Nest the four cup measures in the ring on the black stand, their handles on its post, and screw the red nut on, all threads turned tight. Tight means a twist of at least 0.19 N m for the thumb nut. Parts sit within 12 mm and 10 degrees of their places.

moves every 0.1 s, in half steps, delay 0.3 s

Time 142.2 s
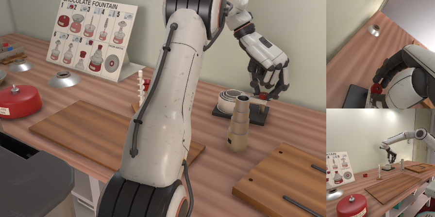C530 R579616474501600501577500436024t521543677i534589679m509588678r486561579l469559572e514534393

hold
Rt500499500i500502500m500503500r500497508l501497507
R499500497499496502500i500500499r500498505l501498504
R501498498499480502500r500496506l501498508
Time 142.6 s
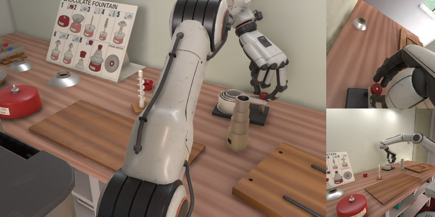C530 R579616474501600500564500423030t521540677i534593679m509591678r486560580l469559573e517542400

R501498498502460501500r500499507
R499496497502442501500l501499505
R499496497500432500500r500501505
R499496497500424500500i500499500l501500502
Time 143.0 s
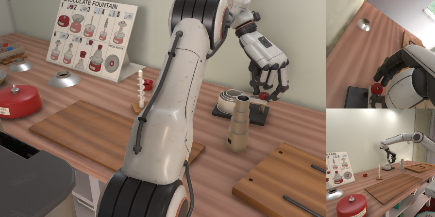C530 R579616474500600499572500431032t522540677i534594678m509593678r486557588l469556580e516541399

R499496497503422499500l500500501
R499496497504420500500
R499496497502418501500
R499496497502418501500
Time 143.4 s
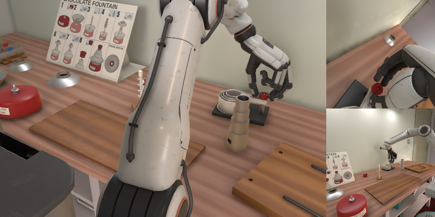C530 R579616474500600499597500475032t522540677i534593678m509593678r486557594l470555584e511528386

R501496498504420500500
R502496496504432500500
R502496496504442500500
R501496498503452499500
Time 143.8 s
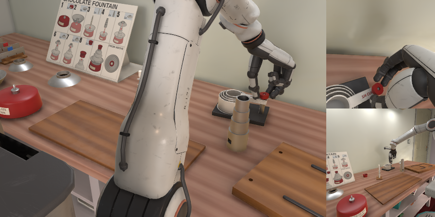C530 R579616474500600498594501535032t522540677i534593678m509593678r486557594l469555585e509518372

R502494496503460499500
R500496496502466501500
R500498496501468503500
R501498498501468503500
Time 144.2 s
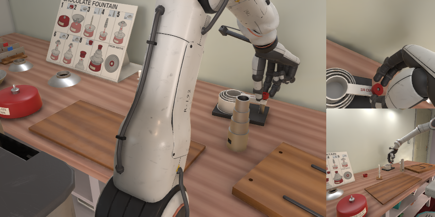C530 R580616474501600499571500570032t521540677i534593678m509593678r486557594l469555585e510515365

R501498498502468501500
R499498497502468501500
R499496497502466501500
R501496498502464501500
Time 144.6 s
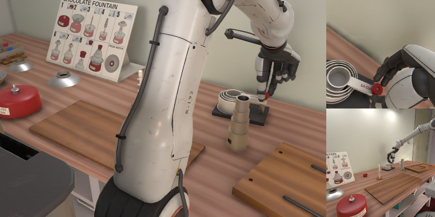C530 R580616474500600499552501586032t521540677i534593678m509593678r486557594l469555585e512515364

R501498498501462503500
R501500498501458503500
R501498498501454503500
R499498497501446503500
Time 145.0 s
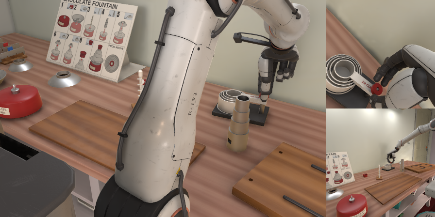C530 R580616474501600499527500596032t521540677i534593678m509593678r486557594l469555585e515516364

R499498497501440503500
R501500498501436503500
R501498498501430503500
R501498498499426502500
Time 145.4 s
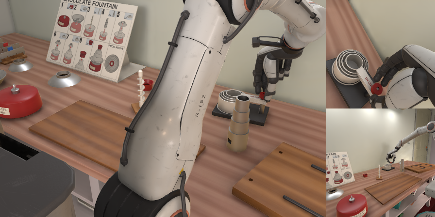C530 R580616474501600500490501600032t521540677i534593678m509593678r486557594l469555585e521520367

R501500498498426504500
R499500497498424504500
R499500497498430504500t500503500i500498500m500497500
R499500497496440503500t500505500i500496500m500495500
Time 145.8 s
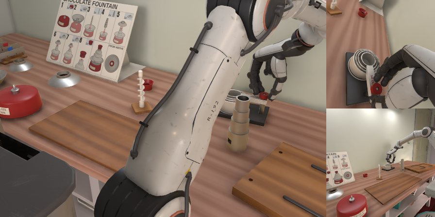C530 R580615474502600501441500581032t521540677i534593678m509593678r486557594l469555585e531529375

R499500497496454503500t500505500
R498500499497474501500t500505500i500496500m500495500
Rt499500500i499500500m500499500
Rt500505498i499498499m500498499r500500499l501500499
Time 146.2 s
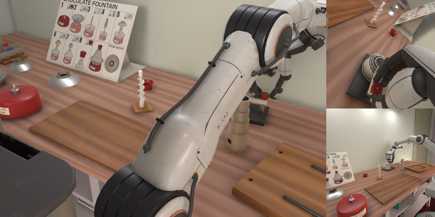C530 R580616474501600501410500544025t522543677i534590678m509590678r486557594l469555585e541545387

Rt501511497i499495499m500496498r500500496l501501496
Rt501515495i499493498m500494497
Rt501514496r500500496l501501496
R497498496t501514496i499493498m500494498r500500496l501501496
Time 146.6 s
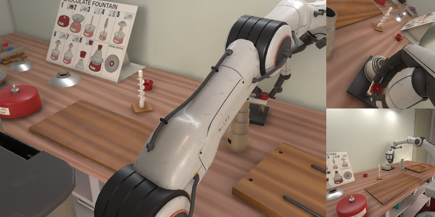C530 R580616474500600501407500537023t522545677i533589678m509588678r486557593l470555584e543550390

Rr500500496
Rr500501496l500501497
Rr500501496l500501497
hold
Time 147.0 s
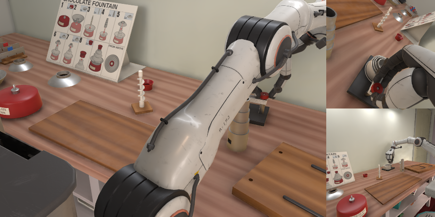C530 R580616474500600500407500537021t521546676i534588678m509588677r486557588l470557579e543550390

Rr499501496l500501497
R496498498500508500500
R497498496500526500500
R497498496500544500500r500502498l500501498
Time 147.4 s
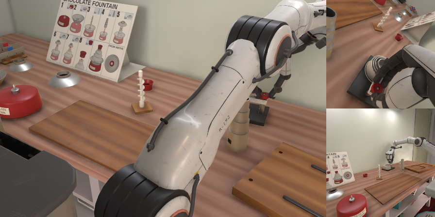C530 R580616474500600500407500537021t521546676i534588678m509587677r486558583l470558575e543550390

R497498496500560500500
R497498496502568501500
R496498495503574499500r499502499
R496498495502576496500
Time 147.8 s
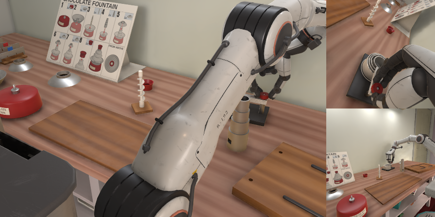C530 R580616474500600499418500558021t521546676i534588678m509588678r486559580l469559573e540543386

R495498497502572496500
R495498497503568499500
R495498497503566499500
R495498497502560496500
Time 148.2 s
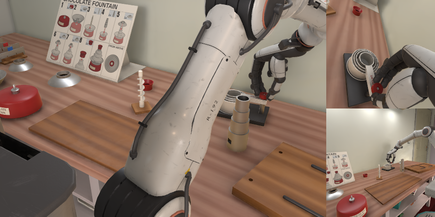C530 R580616474500600499460501592021t520546676i534588678m509588678r485561579l469560572e531528375

R495498497502554496500
R495498497501546498500t504514496m499493497
R496498498501542498500
R496500500499538497500
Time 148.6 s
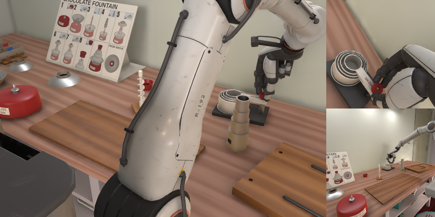C530 R579616474499600500506500600021t520546676i534588678m509588678r485561579l469560572e521519367

R496498500499536497500
R496498500500534500500
R496498498500532500500
R494498499499532497500
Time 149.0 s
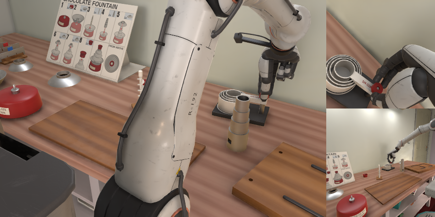C530 R579616474500600500536500593020t522546676i534588678m508587677r485561579l469560572e515516364

R494498499499532497500
R496498500500530500500
R496498500500532500500
R496498500498538499500
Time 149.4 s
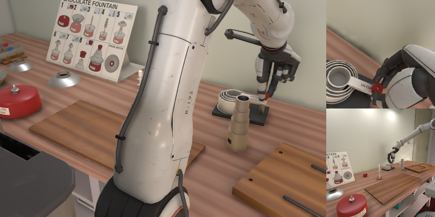C530 R579616474500600500558500582020t521546676i534588678m508588677r485561579l469560572e512515363

R496498500498542499500
R496498500500544500500t501507499i499497499m500496499
R496498500501544498500t500499500i500499500m500499500
R496498500499534497500i500501500m500501500
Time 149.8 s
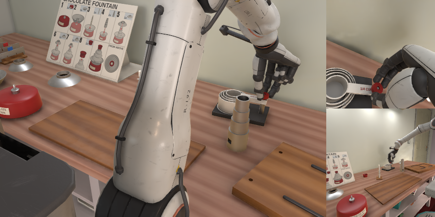C530 R579616474499600500577500564020t521546676i534588678m508588677r485561579l469560572e510515364

R497498501498516499500t501498500i500501500m500501500
Rt501498500i500502500m500501499
Rt501497500i500503500m500502499
hold
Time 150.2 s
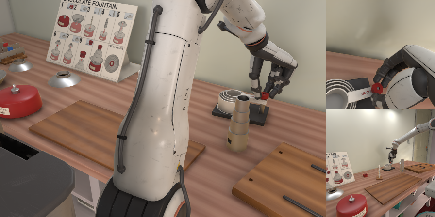C530 R579616474500600501591499541024t520545676i534590678m508590678r485561579l469560572e508516367

R499498497500492500500i500501500
R499498497500474500500r501500500l499500500
R501498498500462500500
R501496498500458500500
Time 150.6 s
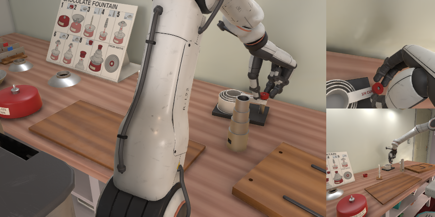C530 R579616474500600500591500542029t521542676i534593678m508592677r485561579l469560572e508516368

R504494497502458501500
R504494497502462501500r499500500l501500500
R504496497502466501500r499500501l501500501
R502498496502470501500t500499500r499498506l502498504
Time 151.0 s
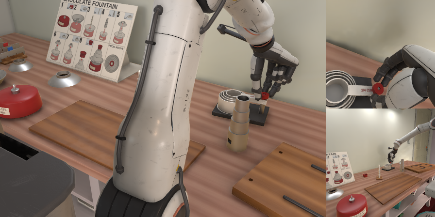C530 R579616474500600499576500565029t521542676i534592678m508592677r486561579l468560572e509515365

R502498496502470501500r500498505l502497508
R502498496502470501500i500501500m501501501r500497509l501498505
R501496498502470501500t500499500r500500505l501497505
R499498497502470501500r500501505l501498504
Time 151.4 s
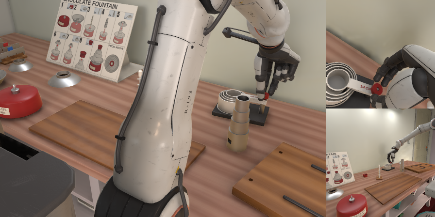C530 R579616474500600499557500582030t521541676i534592678m508592677r486560583l469558574e511515363

R499498497501470503500r500500503l501498504
R501498498499466502500r500500503
R501498498502462501500r500499502l500501502
R499498497502458501500r500499502
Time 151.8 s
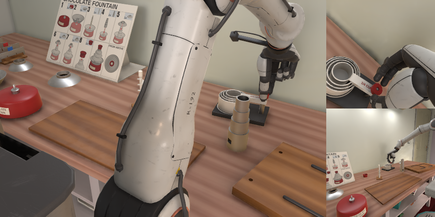C530 R579616474501600500537500593032t521540676i534593678m509593678r486559590l470555581e514516363

R500496496501460503500t500504501i500495500m500495500l500501502
R501498498501462503500r500499501
R501498498502470501500t500504500i500495500m500494500
Rt500506500i500495500m500494500
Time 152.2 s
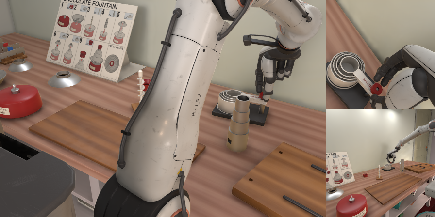C530 R579615474501600500508500600032t521540676i534593678m509593678r486558593l469555584e518518365

R499498497499498502500t500501500i500495500m500494500
Rt500502499i500499499m500498499
Rt501513496i499495498m499494497r500500498l501500498
R499500497500510500500t502524492i498490496m499490494r500500496l501501496
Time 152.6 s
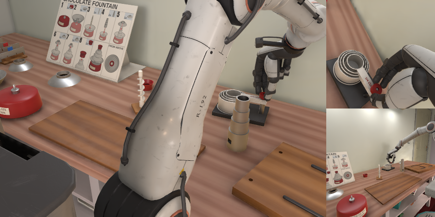C530 R580615474500600501491499600022t521544677i534588678m509587679r486557594l469555585e522520367

R499500497500526500500t503531489i497486495m499486493r500500496
R499500497500538500500r500500496l501501496
R498502499501544498500i497486496m499486494r500500496l501501496
R498502499501546498500r500500496
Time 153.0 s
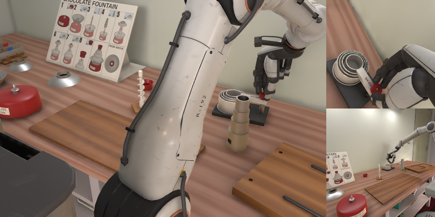C530 R580615474500600500497500600020t521545676i534587678m509586678r486557591l470556582e522520367

R498504499499542497500r500501496l500501497
R499506497499538497500r500501496l500501497
R499506497498536499500
R499508497500534500500r500501496l500501497
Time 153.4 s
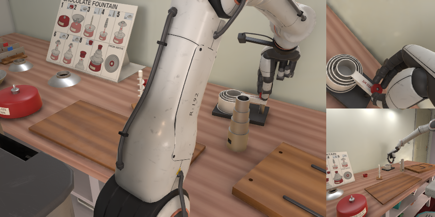C530 R579615474499600500529500596019t520546676i534586678m508586678r486557586l470557578e516517364

R499508497499532497500
R499508497498534499500
R499510497498536499500i498487495m500485494r499502498l500501498
R499510497498538499500
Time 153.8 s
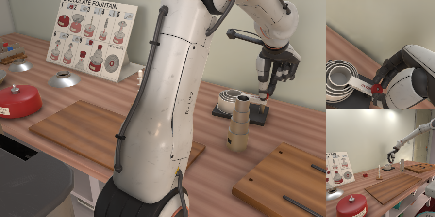C530 R579616474499600501553500585019t519546676i534586678m508586678r486559582l469558574e512515363

R499510497498540499500t508528490
R499510497498548499500
R499510497498558499500
R499510497498564499500
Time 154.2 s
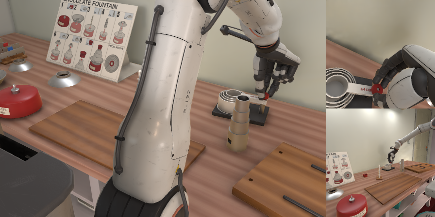C530 R579616474499600501574500567018t517546676i534585677m509587678r486560579l469560572e510515364

R499508497496566498500t510529490m499484493r500501500
R499508497496552500500
R500510496497526501500t513529490m499483492
hold
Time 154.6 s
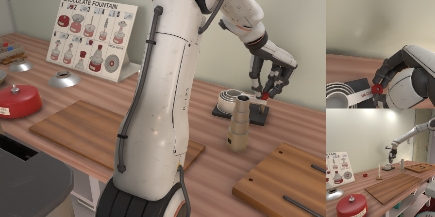C530 R579616474500600502595500531018t516546676i534584677m509588678r486560579l469560572e509517369

Rt516529490
hold
R500508496498510499500
R500508496498526499500
R500508496497540501500t517529490
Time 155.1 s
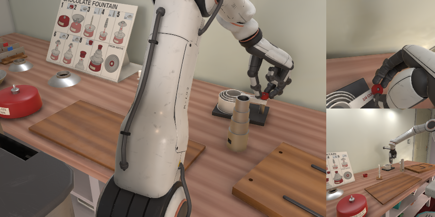C530 R579616474500600501599500515018t515547675i535584677m509588678r486561579l469560572e509519373

R500508496499548502500
R500510496500548500500
R500510496498542499500
R500508496497532501500t518530490i496488496
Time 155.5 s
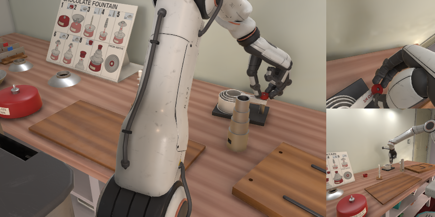C530 R579616474500600501600500500018t515546676i535584677m509588678r486561579l469560572e509521377

R500510496
hold
Rt521530489m499482492
hold
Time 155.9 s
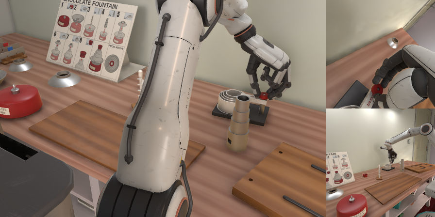C530 R579616475500600501596500472018t515546676i535584677m509588678r486561579l469560572e511526384

R501510494497516501500
R501510494497534501500
R501510494500548500500
R501510494500550500500
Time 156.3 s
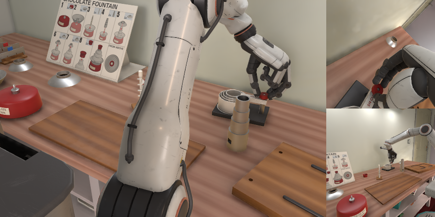C530 R579616475500600501596500471019t516546676i534584677m509588678r486561579l469560572e511526385

R499510493497540501500
hold
hold
hold
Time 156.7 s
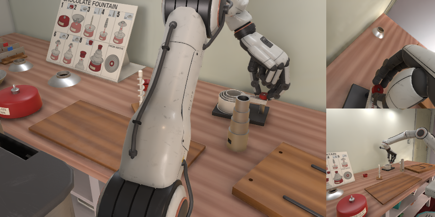C530 R580616475501600501583500443018t519546676i534583677m509588678r486561579l469560572e513533392

R499510493499526502500
R502510492499544502500
R501510494497534501500
R499510493497516501500m498480491
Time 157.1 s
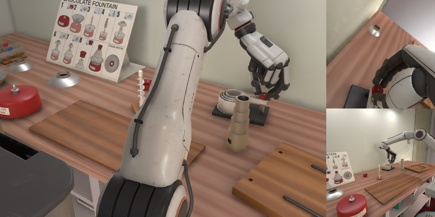C530 R580616475501600501579500439018t519546676i534583677m509588678r486561579l469560572e514535394

hold
hold
R499504493t511516496i498495498m500490496
R499498493t501500500i500501500m501500500
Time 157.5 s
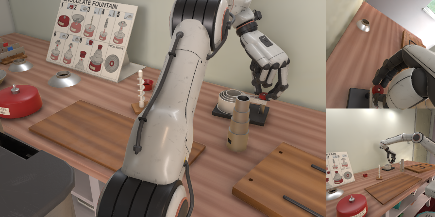C530 R580616475501600501568500426018t516546676i534582677m509588678r486561579l469560572e517542399

Rt500499500m501501500
Rt501498500i500502500m500501500
Rt502499500i500503500m500502500
Rt502498500i500503500m500503500
Rt505492501i500512501m500508500r500497504l501498504
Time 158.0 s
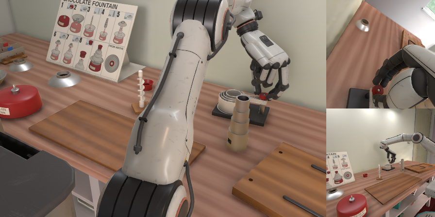C530 R580616474500600500567500426021t514544676i534583677m510590679r486561579l469560572e517542399

Rt506491500i500514501m500506499r500495505l500498504
R499498497t505494500i500510501r500499507l501497508
Rt502499500i500503500r500499505l500499505
Ri500499500m499500500l501500505
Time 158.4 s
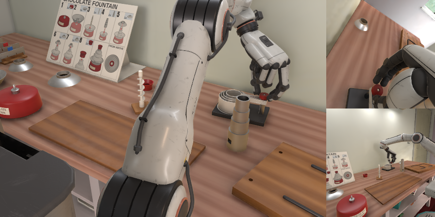C530 R580616474500600500566500425029t516541676i534588677m510594678r486560580l469559573e517542399

R499496497r500500503l500500502
R499488497r500500503l501500502
R498472495503500499500r500500503l500500502
R495444488506500497500r500500503
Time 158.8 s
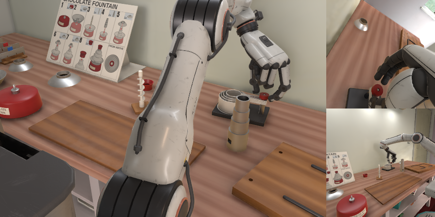C530 R580616474500600500566500425041t521535676i534597678m509598678r486557588l469557580e517542399

R488420480510500494500r500500503l500499502
R482410470514500491500r500500503l501499501
R478416461517500489500l501499501
R478430461517500489500
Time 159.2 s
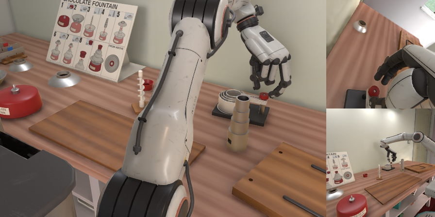C530 R579610473501600502566501425040t521536676i534597678m509598678r486557591l469557583e516539397

R479442464516500491500
R483458473513500493500l500500501
R488472480507500495500
R495488488504502497500
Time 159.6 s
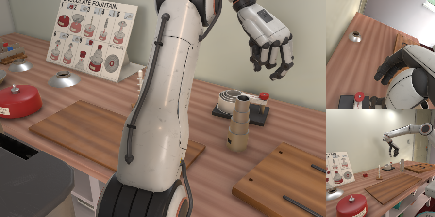C530 R575592467509599514566505425040t521536676i534597678m509598678r486557594l470556584e509524382

hold
R501498498
hold
hold
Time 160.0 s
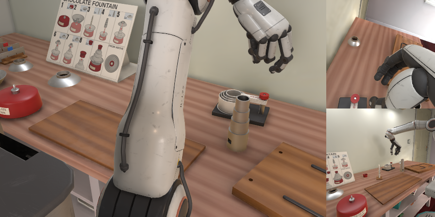C530 R573586463513597521566507426040t521536676i534597678m509598678r486557594l469556585e505518373

hold
hold
hold
hold
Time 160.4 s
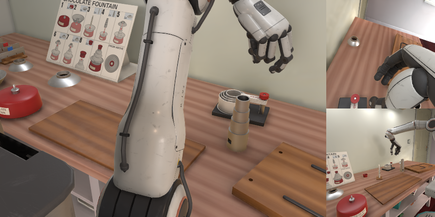C530 R573586463513597521566507425040t521536676i534597678m509598678r486557594l469556585e505518374

hold
hold
hold
hold
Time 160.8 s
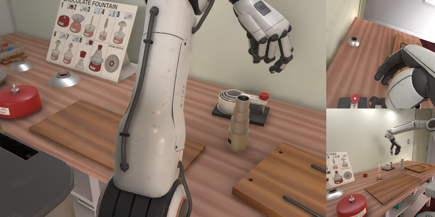C530 R573586463513597521566507425040t521536676i534597678m509598678r486557594l469556585e505518374

hold
hold
hold
hold
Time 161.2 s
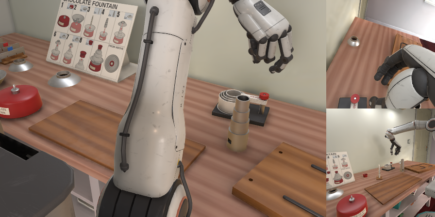C530 R573586463513597521566507425040t521536676i534597678m509598678r486557594l469556585e505518374

done
